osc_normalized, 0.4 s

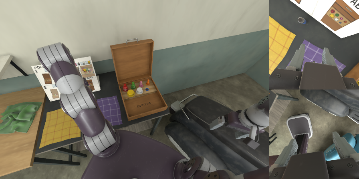R 282 -301 303, 0 0 -100, 0 -100 0, 94. L 320 553 132, 9 15 -98, 87 -48 0, 46. Base. Head 21 54. Camera 10 27 802, 55 21 -81, 36 -93 0

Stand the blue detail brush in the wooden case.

[-0.001, 0.003, 0.001, 0.000, 0.000, 0.000, -1.00, -0.181, 0.341, -0.106, -0.009, 0.008, 0.005, 0.01, 0.000, 0.000, 0.000, 0.000, 0.000]
